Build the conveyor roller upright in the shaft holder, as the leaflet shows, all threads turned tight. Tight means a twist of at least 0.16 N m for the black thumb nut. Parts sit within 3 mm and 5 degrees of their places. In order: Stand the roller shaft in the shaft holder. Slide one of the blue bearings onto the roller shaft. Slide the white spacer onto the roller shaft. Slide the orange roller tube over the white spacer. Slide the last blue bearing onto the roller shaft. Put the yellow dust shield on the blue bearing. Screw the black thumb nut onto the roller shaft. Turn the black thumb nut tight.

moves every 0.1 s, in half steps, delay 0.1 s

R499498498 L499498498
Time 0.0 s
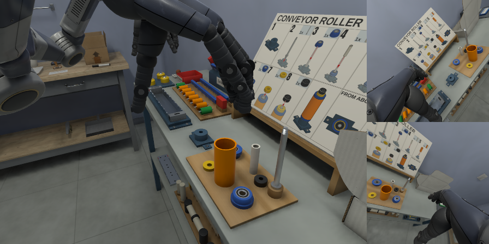C529 R499521310500600499600500504096t515488623i521606624m504606625r487607622l472604602e424519337 L476527418499600500400499496096t515512623i521394624m504394625r487393622l472396602e397525445

hold
R497500497 Li501500500r500511501l500502501
R497500497 Li502500500m501500500r500542494l502524507
L497498497i502500500m502500500r502563467l506554496
Lr503549448l507560468
Lr502521458l505537455
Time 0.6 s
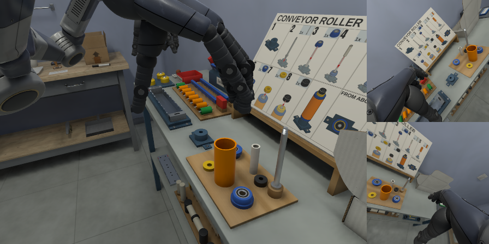C529 R499522310500600499600500504096t515488623i521606624m504606625r487607622l472604602e424519337 L476527418499600500400499496096t515512623i523395624m505394625r489451601l476440605e397525445

Ll501510466
hold
Lr500500498l500498495
Lr500500498l500499497 B504502499
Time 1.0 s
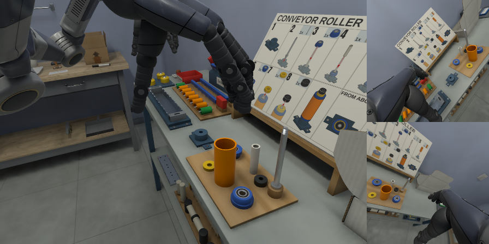C529 R499521310500600499600500504096t515488623i521606624m504606625r487607622l472604602e424519337 L476526418499600500400499496096t515512623i523394624m506394625r490460570l478462562e397525445

Lr500500498l501500498 B515508496
Lr500500498 B528516493
Lr500500498 B539522491
B545525490
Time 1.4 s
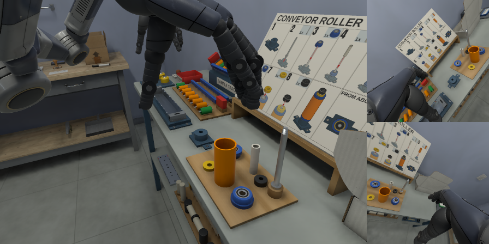C529 R505521312501600500600499502096t515488623i521606624m504606625r487607622l472604602e435519342 L484526421500600500400500497096t515512623i523394624m506394625r490461568l479461560e410525451

Lr500499499 B546525489
B541522490
B531517492
B518510496
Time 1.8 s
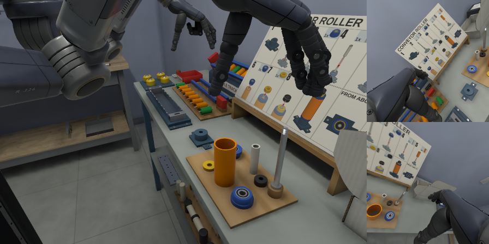C529 R527522321499600499600501499096t515488623i521606624m504606625r487607622l472604602e453519351 L509527430499600500400499501096t515512623i523394624m506394625r490460566l479461560e432525460

hold
hold
hold
hold
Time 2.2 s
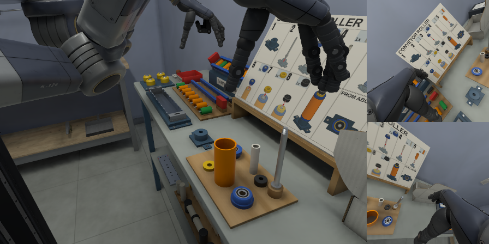C529 R527521321500600499600500499096t515488623i521606624m504606625r487607622l472604602e454519352 L510526430500600500400500501096t515512623i523394624m506394625r490460566l479461560e433525461

hold
hold
hold
hold
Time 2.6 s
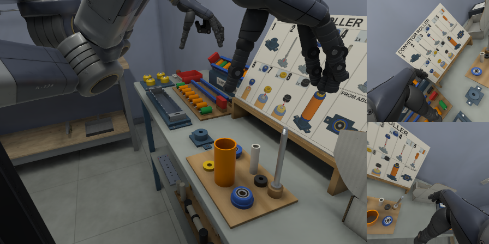C529 R529522321500600499600500499096t515488623i521606624m504606625r487607622l472604602e454519352 L511527431499600500400499501096t515512623i523394624m506394625r490460566l479461560e434525461

hold
hold
L505500479500504500500t500494501i500510501m500507500
L513500458500506500500t500488501i500515501m500512500
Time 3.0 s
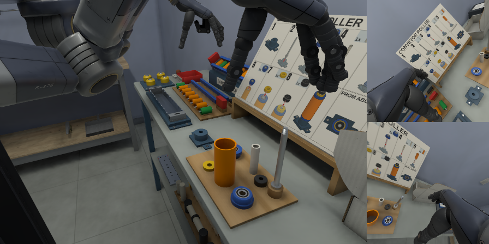C529 R528521321500600499600500499096t515488623i521606624m504606625r487607622l472604602e454519352 L511526430499600500400499501096t515512623i523395624m506394625r490460566l479461560e435525461

L519500433500510500500t500488501i501513500m500512500
L521500415500516500500t500487500i501511500m500512500
L525502405500520500500t500488500i500512500m500512500e560486490
L528506404500520498500t500487500i500512500m500512500e564484485
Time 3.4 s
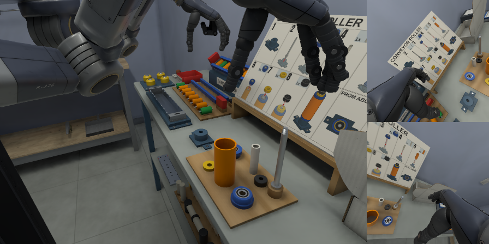C529 R528522321500600499600500499096t515488623i521606624m504606625r487607622l472604602e454519352 L515527415499600500401499511069t515496624i524414625m506410625r490460566l479461560e446522459

L528508404500522498500t500488500i500512500m500512500e567490479
L527510406498524500500t500489500i500512500m500512500e569494472
L529512406498524500500t500490500i500511500m500512500e568496467
L531516407499524498500t500491500i500505500m500510500e562498466
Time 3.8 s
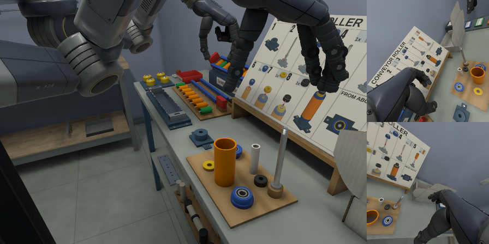C529 R528522321500600499600500499096t515488623i521606624m504606625r487607622l472604602e454519352 L523530391499600500405499530035t515480624i524431625m506428625r490460566l479461560e462520454

L531518407500526498500t500492500i500503500m500505500
L531520409500528500500t500496500m500503500
L531524409498528500500t500498499i500502499m500502499
L533526409499528498500t501489497i499507498m500507498r500500498l500499498
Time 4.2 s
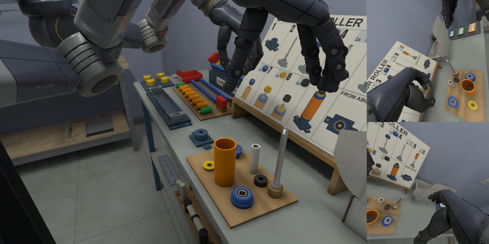C529 R528521321500600499600500499096t515488623i521606624m504606625r487607622l472604602e454519352 L530534374499600500412499547024t515473624i524434625m506434625r490460566l479461560e475521444

L532526411500528498500t500496499i500502499m500502499r500500499l500500499e549504450
L532528413500528498500t501490498i499504500m500504499r500500498l500499498e545500449
L536528414499526498500t499505501i500496501m501497501r500500501l500500501e542504447
L536526420498524500500t499506502
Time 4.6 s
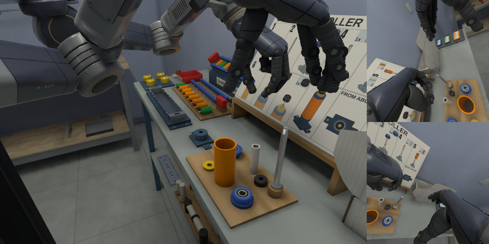C529 R528521321500600499600500499096t515488623i521606624m504606625r487607622l472604602e454519352 L538540354500600500424500565011t516464622i523439624m506438624r490460565l479461558e486521432

L528522437498518500500
L519514455499512498500
L510506478
hold
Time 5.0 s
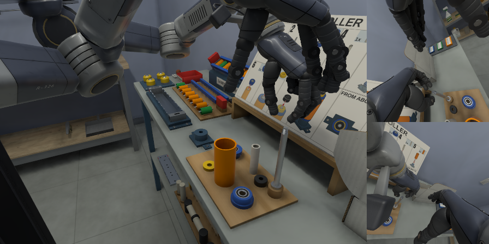C529 R528522321500600499600500499096t515488623i521606624m504606625r487607622l472604602e454519352 L544545342500600500433500574022t515472625i523435625m507435625r490460566l479461559e491522424

L496498499500500500500
hold
L498502500
L500520500
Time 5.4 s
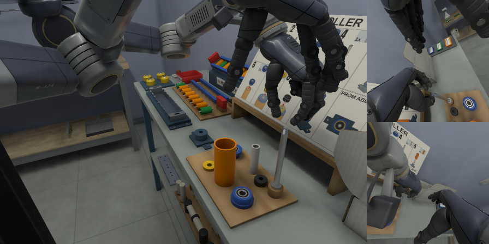C529 R528521321500600499600500499096t515488623i521606624m504606625r487607622l472604602e454519352 L544545342500600500433500574022t515472625i523435625m507435625r490460566l479461559e490523424

L500542500
L498566500e486534505
L498578500t500494499i500503500m500504500e482540506
L498562500t500493499i500504500
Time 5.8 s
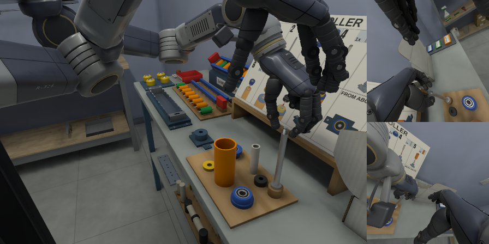C529 R528522321500600499600500499096t515488623i521606624m504606625r487607622l472604602e454519352 L544556342500600500433500574022t515472625i523435625m507435625r490460566l479461559e488530425

L499540498t500494500m500505500
L497518497i500504500m500505500
Lt500497500i500504500m500505500
L499498498t500496500i500504500m500505500
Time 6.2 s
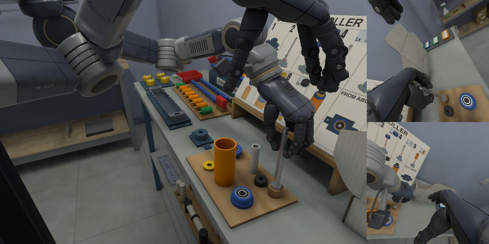C529 R528521321500600499600500499096t515488623i521606624m504606625r487607622l472604602e454519352 L544564342500600500433500574009t515465624i523440625m507442625r490460566l479461559e486533425

Lt501500500i500504500m499500500
Li500504501
Lt500500499i500504500
Li500506500
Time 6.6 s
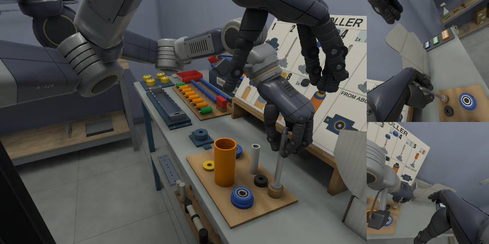C529 R528521321500600499600500499096t515488623i521606624m504606625r487607622l472604602e454519352 L544564342500600500433500574007t515465625i524444626m506442625r490460566l479461559e486533425

Lt500495499i500502499m500502499
Lt500492498i499502498m500503498r500500497l500500498
Lm500503499l501500497
L497498497i499502499m500504499r500500497
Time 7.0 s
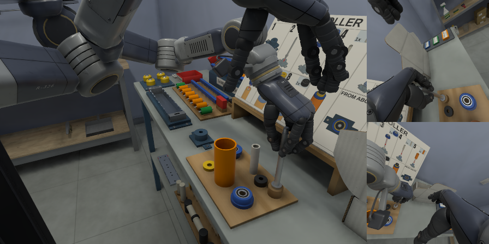C529 R528522321500600499600500499096t515488623i521606624m504606625r487607622l472604602e454519352 L544564342500600500433500574004t515463624i523447625m506442625r490460565l478461558e486533425

L495496497t501493498i499503499m500505498r500500497l501499498
Lr500500497l501500498
Lt501492498r500500497l500500498
Li500503499r500500497l500500498
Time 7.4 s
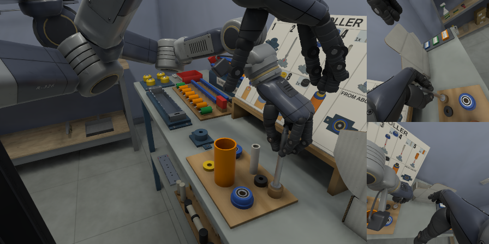C529 R528522321500600499600500499096t515488623i521606624m504606625r487607622l472604602e454519352 L544564342500600500433500574003t515463624i523447625m506443625r490460561l479460555e486533425

Lm500505498l500500498
L499486498t500493498r500499497l500499498
L499468498
L491446504500502500500
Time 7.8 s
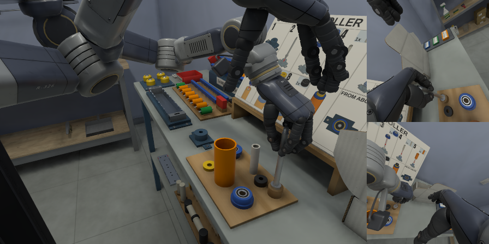C529 R528521321500600499600500499096t515488623i521606624m504606625r487607622l472604602e454519352 L544562342500600500433500574003t516462624i524447625m506442625r490459558l479460553e487531425

L480424514500504500500t500491497m500507497r500499499l500499499e505466514
L468422531500504500500t500490497i499503499e495464530
L453434550498506500500t500489496r499499499l500499499e476478548
L442458566t500488496i499504499m499508497r499499499
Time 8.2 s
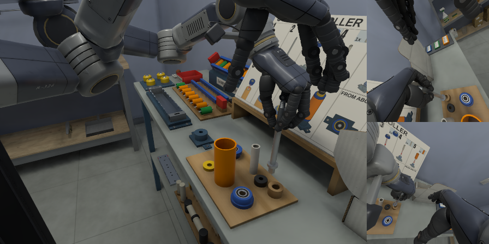C529 R528522321500600499600500499096t515488623i521606624m504606625r487607622l472604602e454519352 L539547347500600499435501576002t516462624i524447625m507442625r490458557l478459551e485525431

L438482575499504498500r500498499
L439500580m499509496
L444512583498502500500r500499500
L450518586e411538550
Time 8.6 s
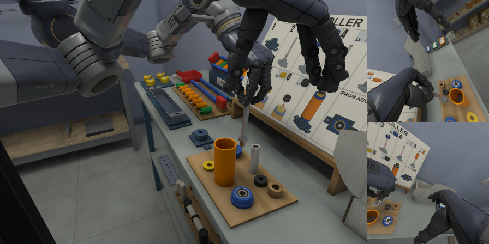C529 R528521321500600499600500499096t515488623i521606624m504606625r487607622l472604602e454519352 L526544364502600498437503578001t516462624i524448625m506443626r490457556l478458551e470532444

L454522587498500500500e405536544
L454522587499500498500
L452522585499498498500
L453522583
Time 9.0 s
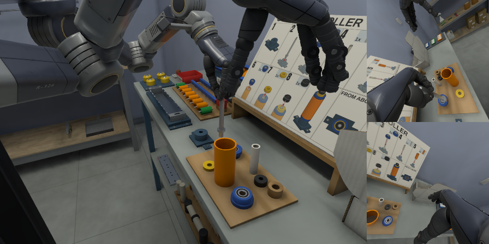C529 R528522321500600499600500499096t515488623i521606624m504606625r487607622l472604602e454519352 L516549384503600496437506577001t516462624i524448625m505443626r490457556l478458551e448541452

L455522584
L461520573e426520500
L472516555500502500500e447512499
L484510533
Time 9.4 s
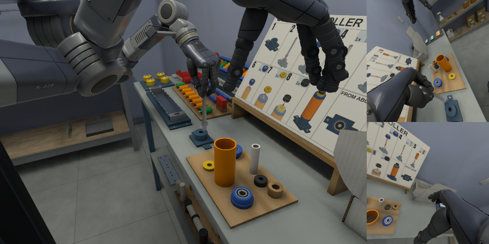C529 R528521321500600499600500499096t515488623i521606624m504606625r487607622l472604602e454519352 L507555402504600495437506577001t516462624i524448625m505443626r490457556l478458551e431547451

L493502511
hold
hold
L497498497
